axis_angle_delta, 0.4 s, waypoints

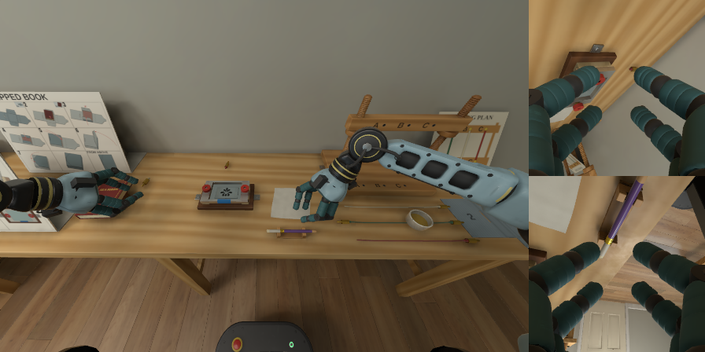R 393 -111 930, -17 44 -88, -93 -36 0, 24, tips 19 -20 131, 19 20 131, -19 20 131, -19 -20 131. L 421 349 980, 61 -35 -71, 77 47 42, 25, tips 18 20 131, 19 -21 131, -19 -20 131, -19 20 131. Base. Head 0 46. Camera 133 1 1337, 69 0 -72, 0 -100 0

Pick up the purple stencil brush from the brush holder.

right position: -1.0 3.5 -4.1; rotation: 0.60 0.12 -0.79 26.6; thumb: 0.0 0.0 0.0; index: 0.0 0.0 0.0; middle: 0.0 0.0 0.0; ring: 0.0 -0.1 0.0
left position: 0.0 0.0 0.0; rotation: 0.99 0.09 0.13 0.1; gripper: 2.5; thumb: 0.0 0.0 0.0; index: 0.0 0.0 0.1; middle: 0.0 0.0 0.0; ring: 0.0 0.0 0.0
base: 0.0 0.0 0.0
head: -0.1 0.0
